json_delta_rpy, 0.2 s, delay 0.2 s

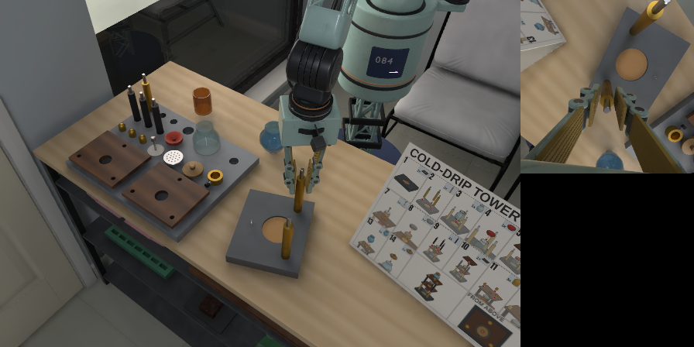R 765 -290 960, 0 0 -100, 15 -99 0, 29. Base. Camera 1479 -336 1774, -67 -5 -74, -8 100 1

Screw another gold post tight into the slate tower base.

{"arm": {"position": {"x": -0.1, "y": 1.0, "z": 0.0}, "rotation": {"roll": 0.0, "pitch": 0.0, "yaw": 13.0}}}
